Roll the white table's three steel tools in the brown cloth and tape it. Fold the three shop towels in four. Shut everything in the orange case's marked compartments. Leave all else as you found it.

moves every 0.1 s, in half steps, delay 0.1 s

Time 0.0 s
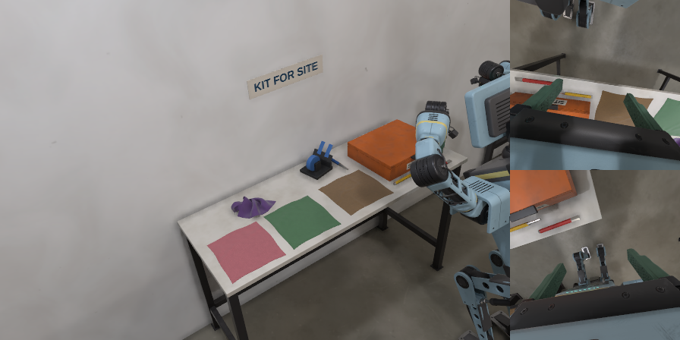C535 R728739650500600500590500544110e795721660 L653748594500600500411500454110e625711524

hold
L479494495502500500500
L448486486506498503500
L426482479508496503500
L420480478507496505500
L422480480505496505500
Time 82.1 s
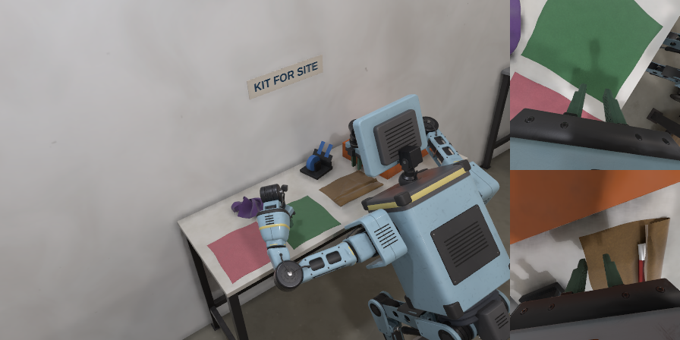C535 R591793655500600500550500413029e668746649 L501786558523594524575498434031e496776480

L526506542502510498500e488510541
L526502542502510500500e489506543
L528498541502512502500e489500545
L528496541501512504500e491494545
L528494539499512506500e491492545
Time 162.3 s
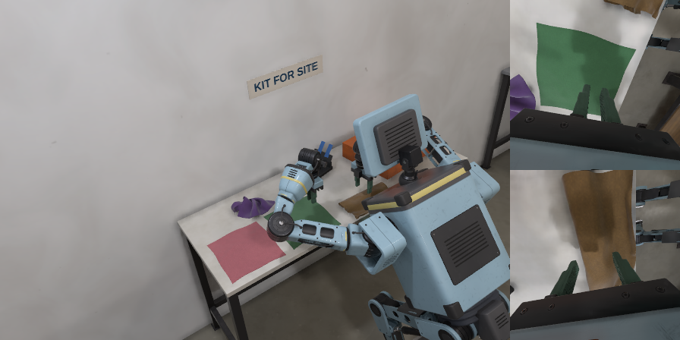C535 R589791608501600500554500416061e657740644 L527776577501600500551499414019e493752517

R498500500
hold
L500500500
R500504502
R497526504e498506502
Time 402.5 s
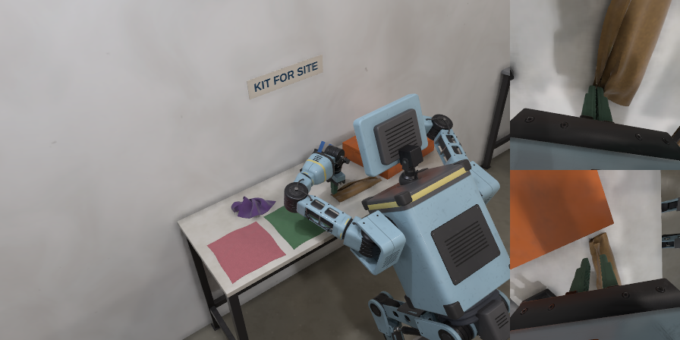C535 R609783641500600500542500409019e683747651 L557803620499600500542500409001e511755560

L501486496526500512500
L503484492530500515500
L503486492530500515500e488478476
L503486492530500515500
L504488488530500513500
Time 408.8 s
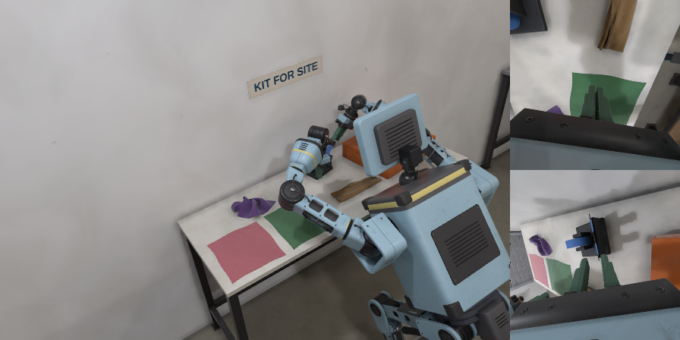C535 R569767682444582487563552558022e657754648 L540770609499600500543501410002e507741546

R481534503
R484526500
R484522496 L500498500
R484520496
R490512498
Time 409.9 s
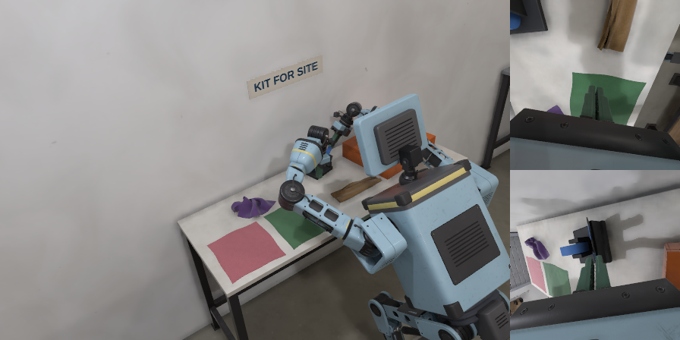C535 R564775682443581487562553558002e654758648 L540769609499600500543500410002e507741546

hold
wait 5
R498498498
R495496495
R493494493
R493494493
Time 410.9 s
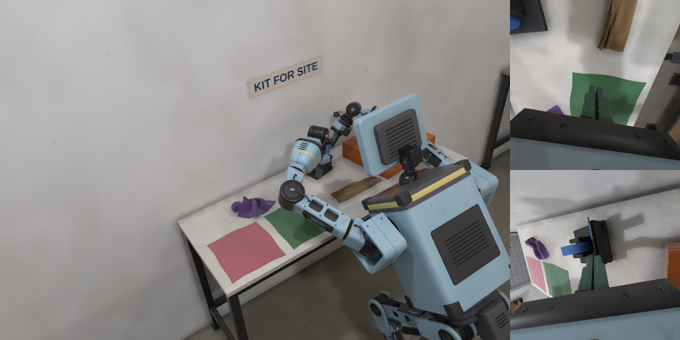C535 R563775681443581487562553558002e653758647 L540769609499600500543500410002e507741546

R493494493
R493494493
R493494493
R493492493
R493490493
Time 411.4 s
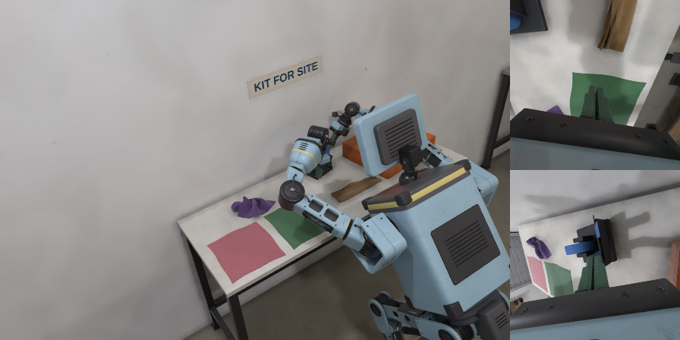C535 R561774680443581487562553558002e652757647 L540769609499600500543500410002e507741546

R495488493
R495488495
R495490495
R497488495
R498488498
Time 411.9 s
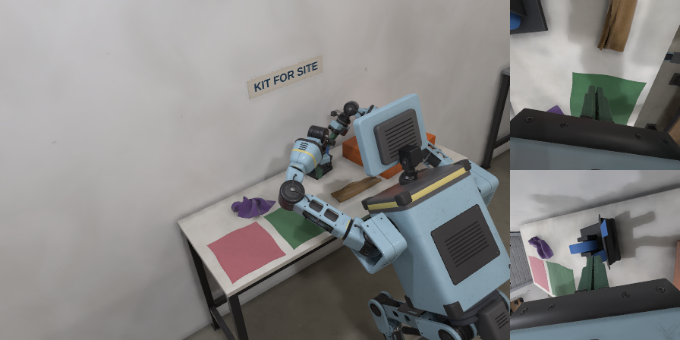C535 R560771678444582487563553558002e650755646 L540769609499600500543500410002e507741546

R502486500
R502486500
R502486500
R502488500
R502488502
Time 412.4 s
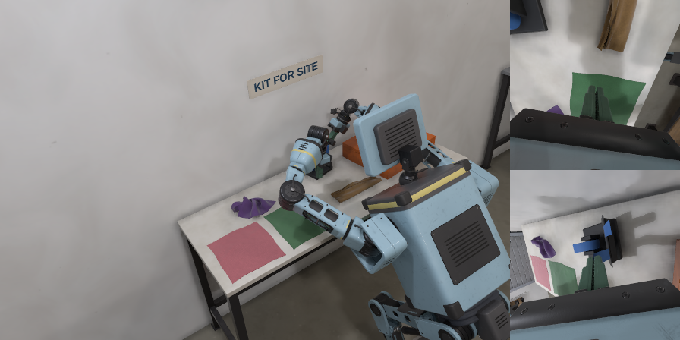C535 R560768678443581487562553558002e649753645 L540769609499600500543500410002e507741546

R502490502
R502492500
R500494500
hold
hold
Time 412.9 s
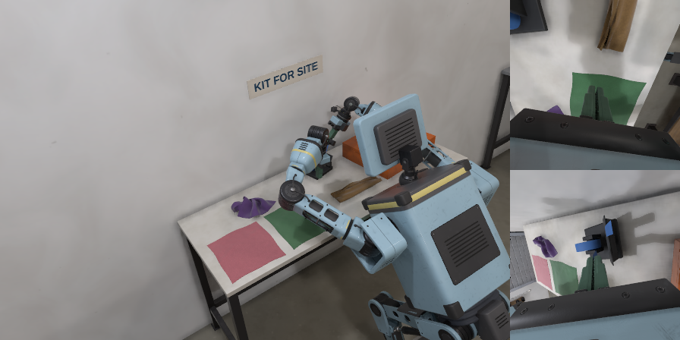C535 R560766678443581487562553558002e648751644 L540769609499600500543500410002e507741546

hold
hold
R502500498500502500500
R508496489500512502500
R513492480501522504500
R520492473501530506500
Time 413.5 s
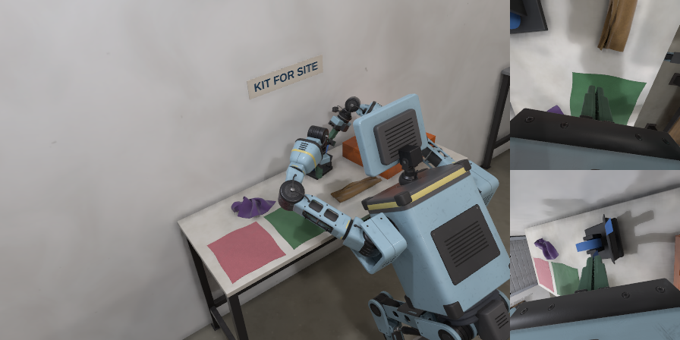C535 R561765677442581490565553554002e651752645 L540770609499600500543500410002e507741546

R523492467501534508500
R524490465501534508500e568500517
R522490463501534508500e561490509
R522490463501536508500
R522494463499536508500
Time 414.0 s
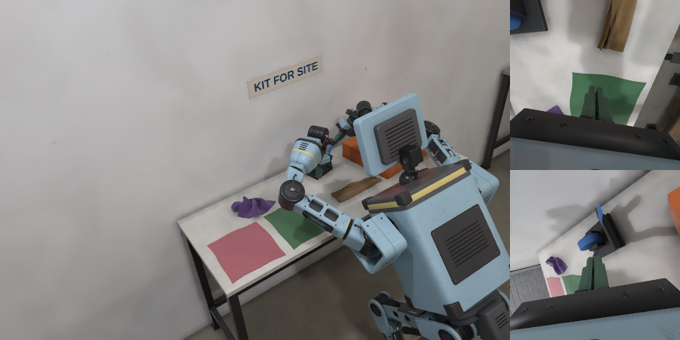C535 R567763668436576511575558533002e670753651 L540770609499600500543500410002e507740546

R518496462499534508500
R516504460501532506500
R512506459501532506500
R511508457499532506500
R511510455499532508500
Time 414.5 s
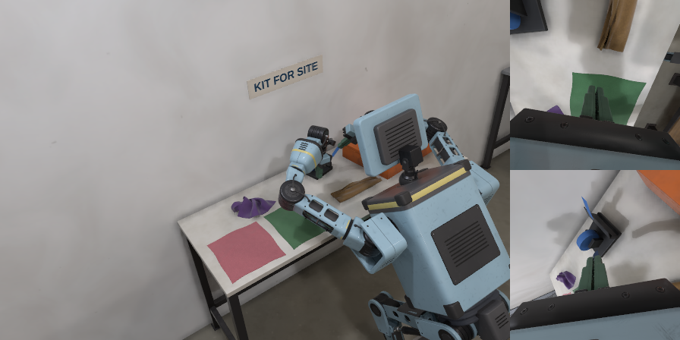C535 R572763658437571532577563510002e677750651 L540769609499600500543500410002e507741546

R511512455501532508500
R513512457501534506500
R511510457501532506500
R511510455501532506500
R513510455501532506500
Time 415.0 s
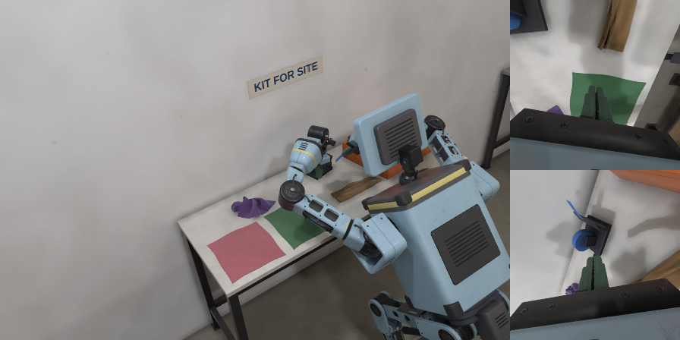C535 R575765646445567550572569488002e674747650 L540769609499600500543500410002e507741546

R513512455501534508500
R511516455501534508500
R509520455501534506500
R507524457501534506500
R503530454501534508500e436478470
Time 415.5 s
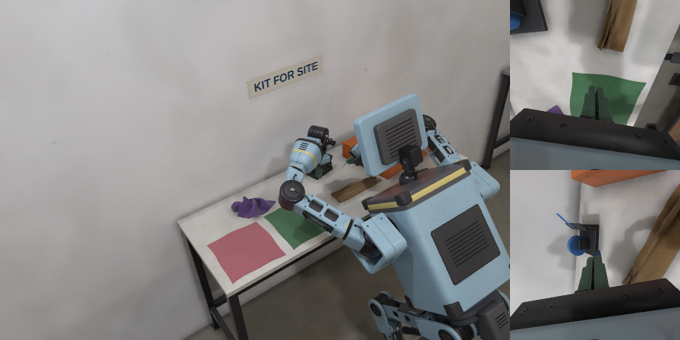C535 R578769634458562566560574468002e662742646 L540769609499600500543500410002e507741546

R503534454501536508500e436462458
R503536454501538508500e437454450
R503536456501536508500e435468450 Le501494496
R503534456501534506500e437476450
R502532460501530506500e445476449
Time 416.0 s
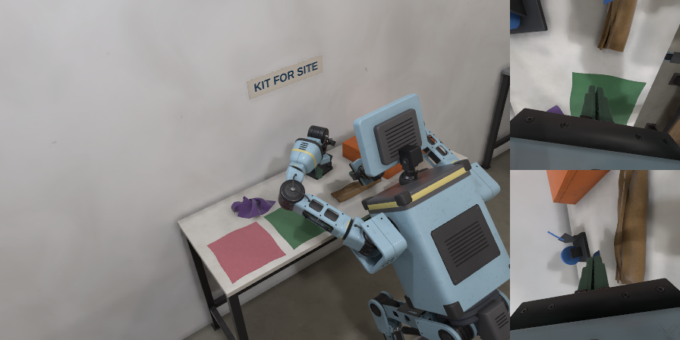C535 R579779621477559577541578453002e645734635 L540769609499600500543500410002e507740546

R503526470501524506500e460480457
R501516480499516504500e474486470
R502508488498510502500e487490482
hold
R500500500500500500500
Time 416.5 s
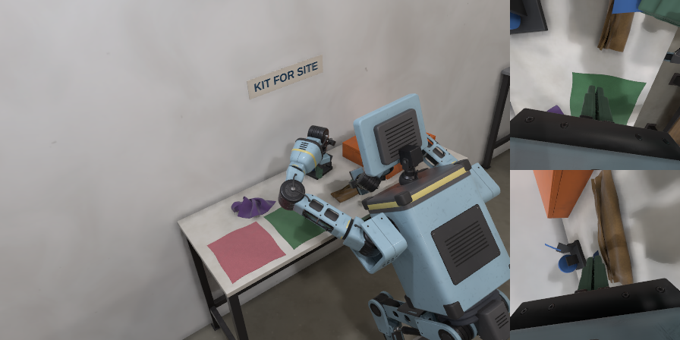C535 R579784615488558580529580447002e636729625 L540769609499600500543500410002e507740546

hold
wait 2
L515516533487498494495
L529530563476498488500
L541540575472498488500e568502587
L543536565476496488500e569498575
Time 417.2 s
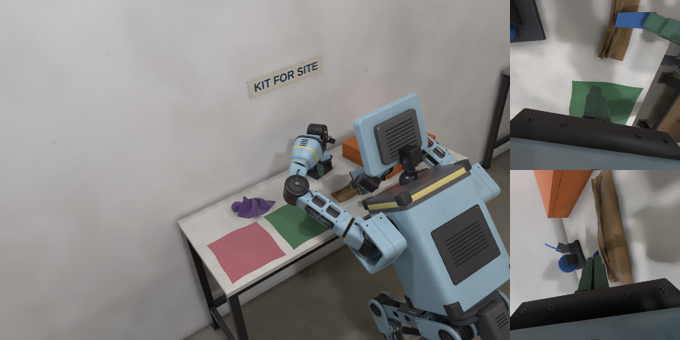C535 R579784615488558580530579447002e636729625 L545775620506599486544485411000e515741559

L545534549481496491500
L551536538485496494500
L556540529490496497500e545510539
L557540521494496499500e540500530
L552534516494496499500
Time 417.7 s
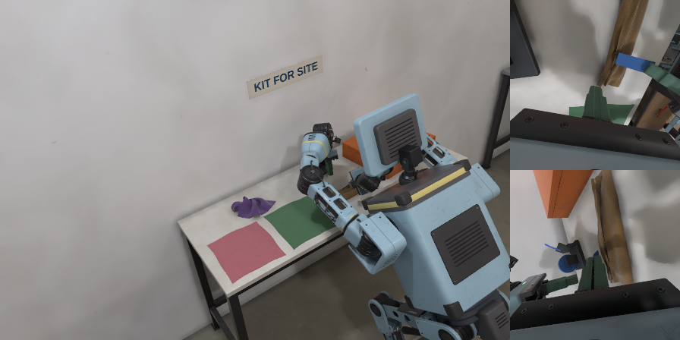C535 R579784615488558580530579447002e636729625 L558784630512596474546471416000e529743573

L546530515494496497500
L533522511
L519512507
L510506503500498500500
hold
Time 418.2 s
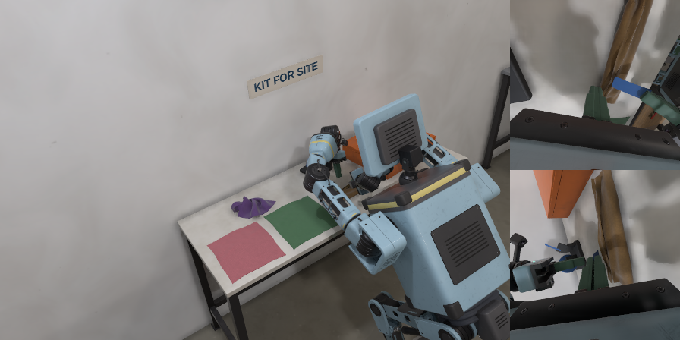C535 R579783615488558580530580447002e636729625 L566789633514595471547468418000e534746577

L500500500
hold
hold
hold
R497504508
R494506515
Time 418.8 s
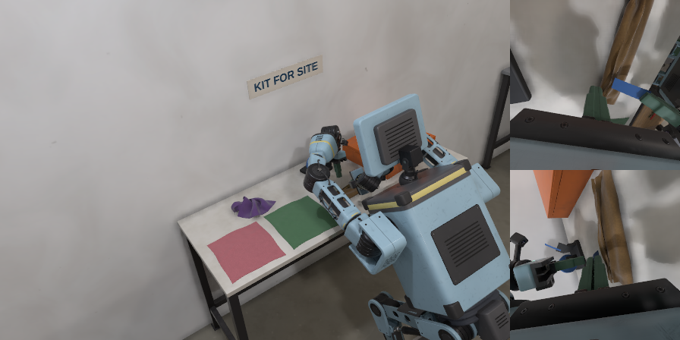C535 R579784616488558581529580447002e636729625 L566789633514595471548468418000e534746577

R494508515
R494510513
R497514510
R497516506
R500518500
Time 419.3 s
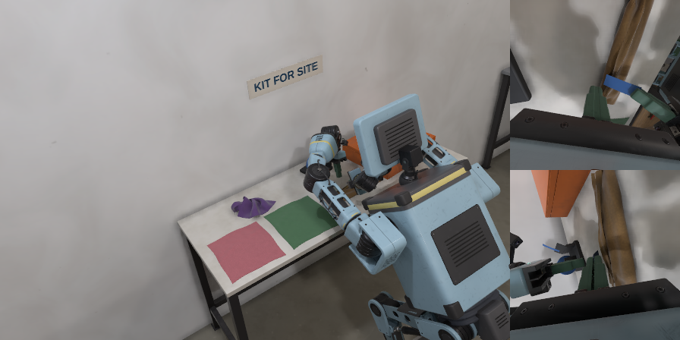C535 R578787619488558580530579447002e636731627 L566789633514595471548468418000e534746577

R500518498
R503518496
R503518494
R503516492
R503512492
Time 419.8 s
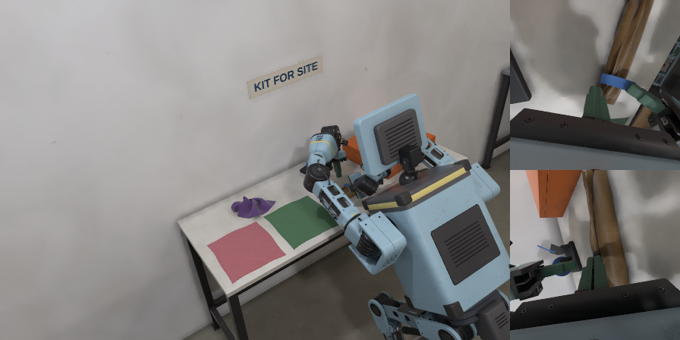C535 R578791618488558581529580447002e634733627 L566789633514595471548468418000e534746577

R503508494
R503504496
R500502498
hold
hold
hold
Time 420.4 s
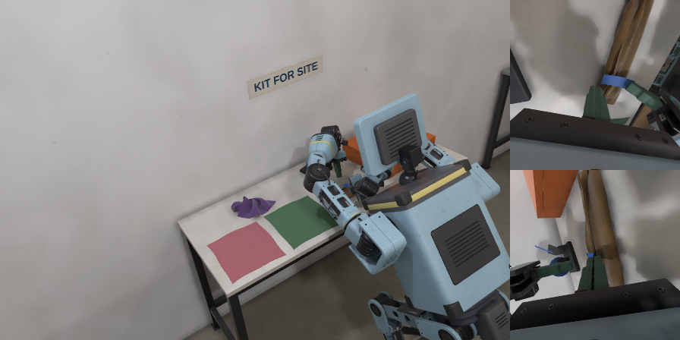C535 R578793617488558581530580447002e633734626 L566789633514595471548468418000e534746577

L519508481
L536516465
L531522466
L519524479500500500500
L507516491
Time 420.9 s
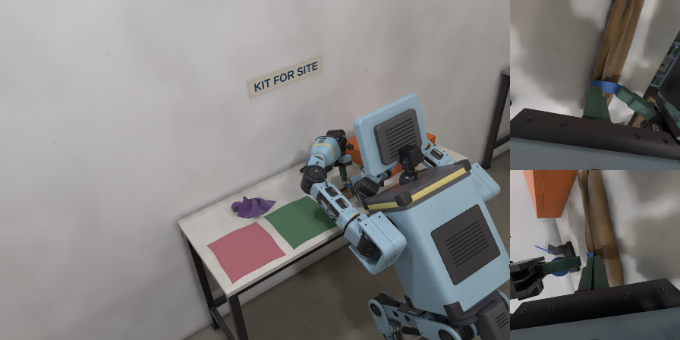C535 R578793617488558580530580447002e633734626 L572794627514595471547468418000e530747575

L502506498
hold
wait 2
R500502500 L500504498
L501508496
R500504498 L501512496
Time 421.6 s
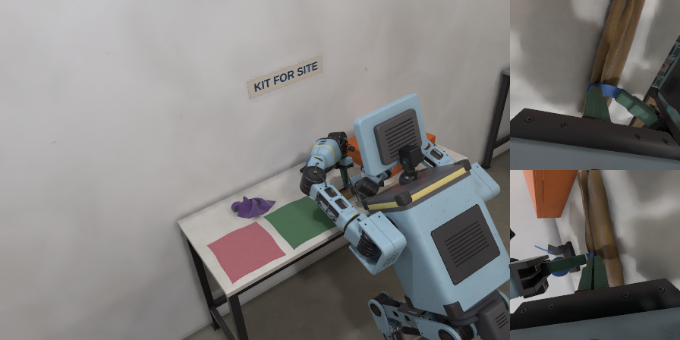C535 R578793617488558580529580447002e633734626 L572795626514595471547468418000e530747575

L502512498
L502510498
R502502500 L503510496
R502504498 L501510496
L501512496
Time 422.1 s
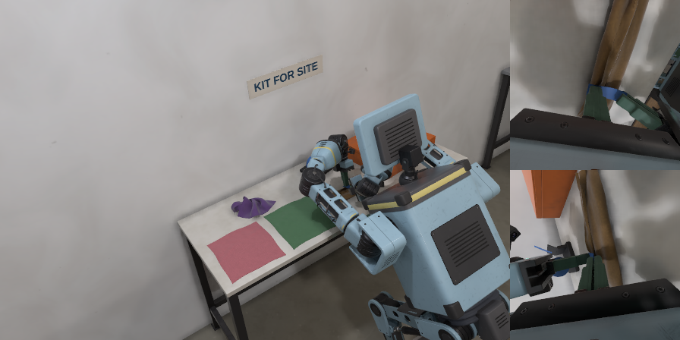C535 R579794617488558580530580447002e633735626 L573798626514595471547468418000e529749575

R500504500 L503512496
R500504500 L503510496
L500510498
R500502498 L501510496
R500504498 L503510496
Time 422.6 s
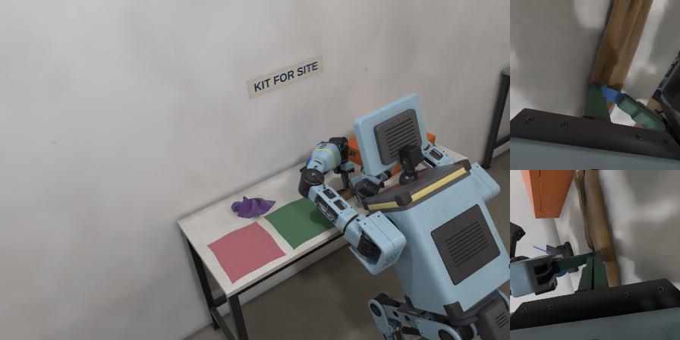C535 R579794616488558580530580447002e633735626 L573801625514595471547468418000e528750574

L500508498
R500498502 L500500502
R500498502
L500500500
hold
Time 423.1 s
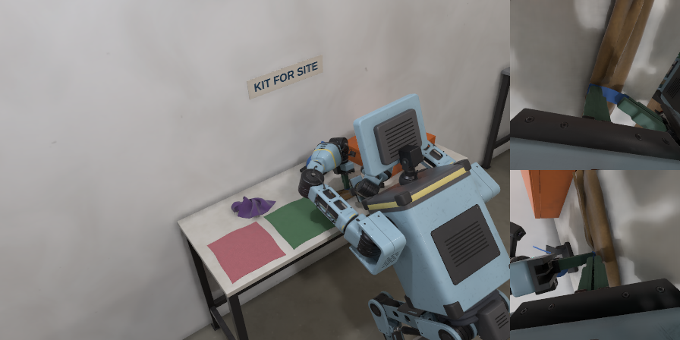C535 R579795616488558580530580447002e633735626 L573801625514595471547468418000e528750574

hold
hold
L500502500
L500504500
L500506498
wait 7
L500492500
L500480502
L500470502
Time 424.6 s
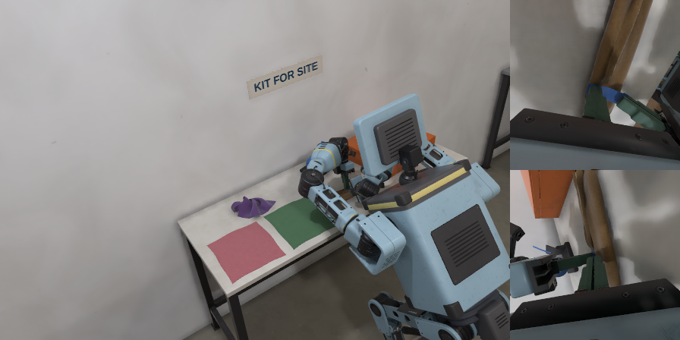C535 R579795616488558580530580447002e633735626 L573800625514595471547468418000e528750574

L500470502
L500482502500502500500
hold
hold
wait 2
R503502496 L503498494
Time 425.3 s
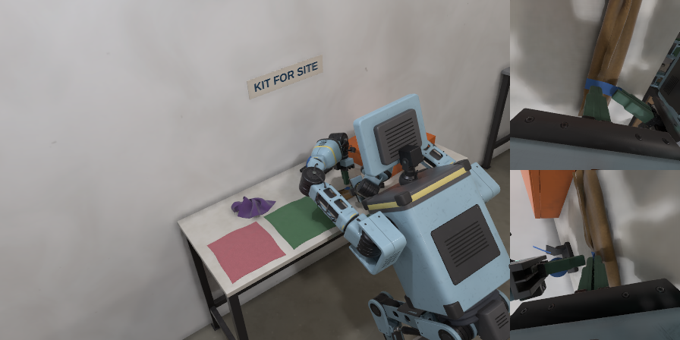C535 R579795616488558580530580447002e633735626 L573795625514595471547468418000e529748574

R503502492 L503496490498500498500
R503502490 L503494490
R505504491 L503496490498500500500
R505504493 L505496491496500499500
R503504494 L505496491
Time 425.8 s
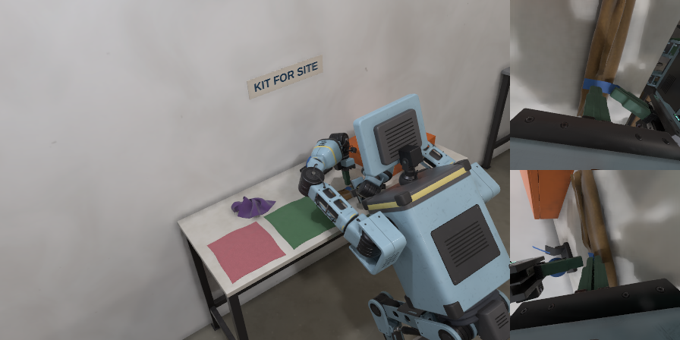C535 R580795614488558580530580447002e632735626 L574794623515594470546466418000e528748574

hold
L500498498
hold
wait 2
L501504496
L503508494
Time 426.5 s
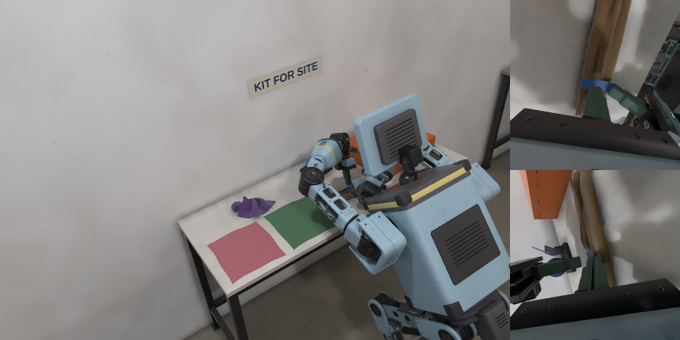C535 R580796614488558580530580447002e632736626 L575794622515594469546465418000e528747573

L503508492
L503508492
L503508492
L503510494
L503510494
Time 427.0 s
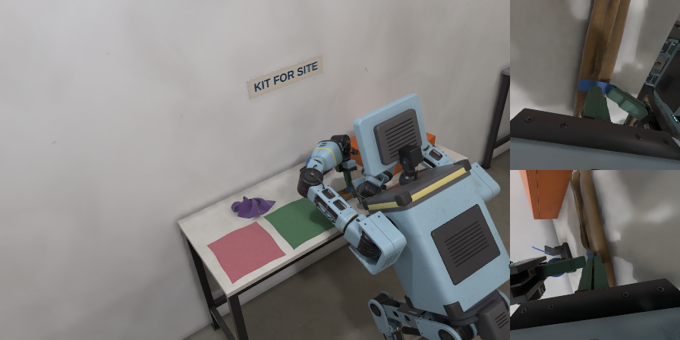C535 R580796614488558580530580447002e632736626 L576796620515594469546465418000e527748573

L503510496
L503510496
L503512496
L501512496
L500508498
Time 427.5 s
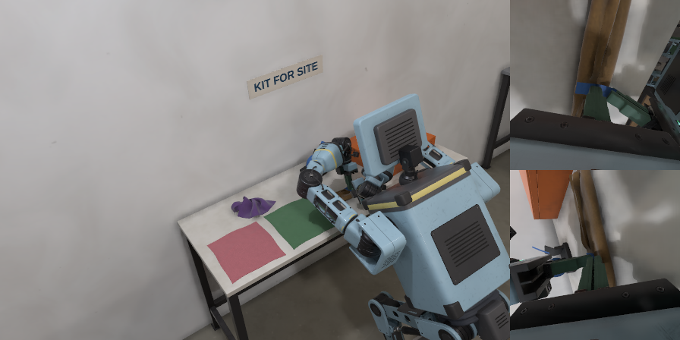C535 R580796614488558580530580447002e632736626 L577799619515594468546465418000e526750573

L500504498
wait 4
L500504500
hold
L500504498
hold
hold
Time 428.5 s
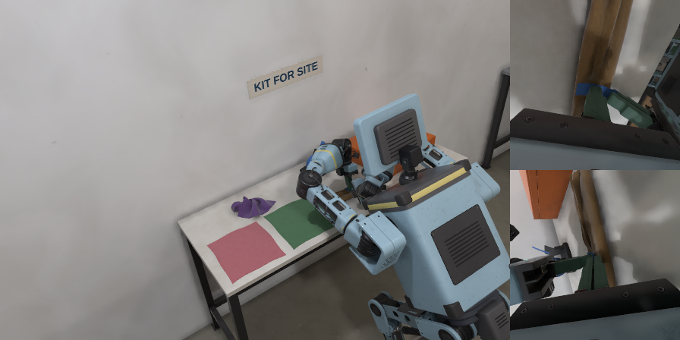C535 R580796614488558580530580447002e632736626 L577800618515594469546465418000e526750572

hold
L500506500
hold
hold
R500500500500500500515
R500498500500500500508
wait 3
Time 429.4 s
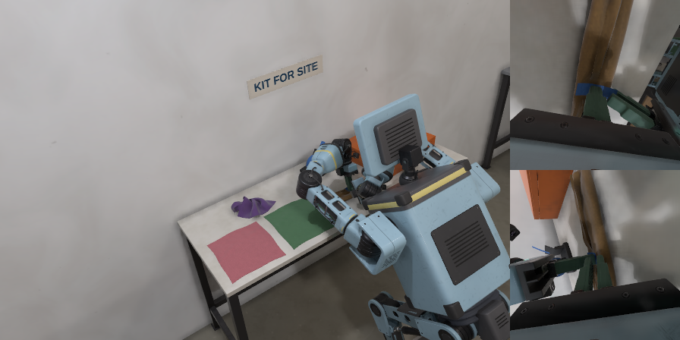C535 R580795614488558581530580447009e632735626 L577800618515594469546465418000e526750573

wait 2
R512498502500508500503
R523494506500516500500e503484492
R527492508500520500500e504472484
R527492508500520500500e504480488
R527494508500520498500e505490497
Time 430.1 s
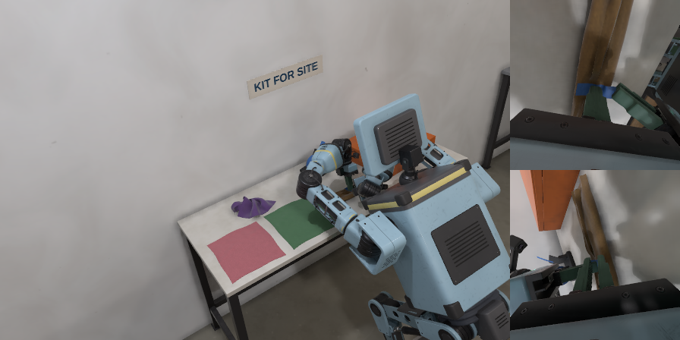C535 R585794615498558581522580444012e633732624 L577800618515594469546465418000e526750573

R525494508500518498500
R516496504500512500500
hold
hold
hold
L488476510
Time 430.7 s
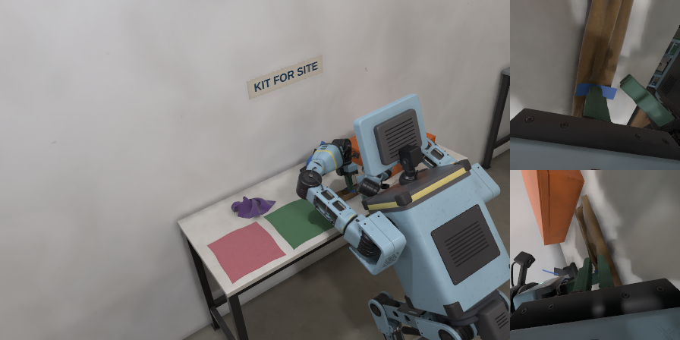C535 R589793616506558581517580442012e633731624 L577800618515594469546465418000e526750573

L472448522
L459440530502498500500
L449448529
L440454523504500501500
L431460516506502503500
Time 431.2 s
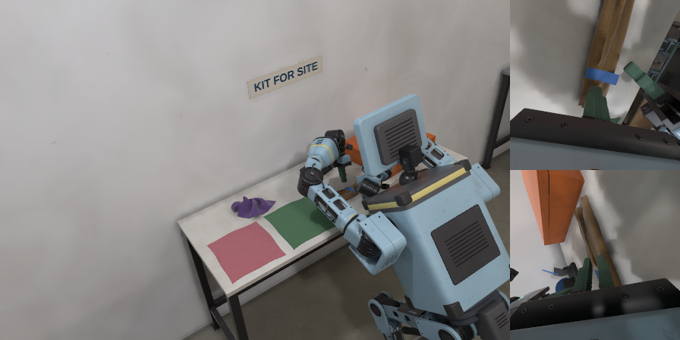C535 R589793616506558581517580442012e633731624 L568789624515594470547466419000e527746572

L423464502508504503500
L419466490512506504500
R500500500 L416468481513506506500e457478451
L415470475515506506500e454480446
L421472474513506506500e458486447
